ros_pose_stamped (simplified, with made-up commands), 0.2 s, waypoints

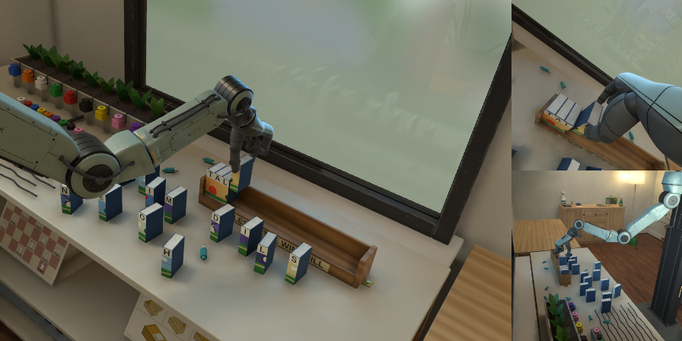R 799 -195 934, 1 3 -100, 100 -7 1, 34, tips 20 20 149, 20 92 150, 8 54 76, -14 52 67. Base. Camera -196 -729 1591, 77 38 -52, 51 -85 12
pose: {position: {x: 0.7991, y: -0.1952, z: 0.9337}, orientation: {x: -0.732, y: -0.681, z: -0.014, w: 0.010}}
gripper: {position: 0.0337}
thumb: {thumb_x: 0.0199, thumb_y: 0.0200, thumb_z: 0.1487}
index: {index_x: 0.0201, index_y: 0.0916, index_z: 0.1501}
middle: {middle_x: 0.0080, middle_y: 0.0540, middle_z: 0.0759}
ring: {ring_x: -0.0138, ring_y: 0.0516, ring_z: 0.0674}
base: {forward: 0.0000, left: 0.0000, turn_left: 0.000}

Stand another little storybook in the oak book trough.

pose: {position: {x: 0.8006, y: -0.1940, z: 0.9027}, orientation: {x: -0.732, y: -0.681, z: -0.016, w: 0.004}}
gripper: {position: 0.0190}
thumb: {thumb_x: 0.0209, thumb_y: 0.0341, thumb_z: 0.1467}
index: {index_x: 0.0215, index_y: 0.0771, index_z: 0.1480}
middle: {middle_x: 0.0080, middle_y: 0.0535, middle_z: 0.0764}
ring: {ring_x: -0.0137, ring_y: 0.0510, ring_z: 0.0676}
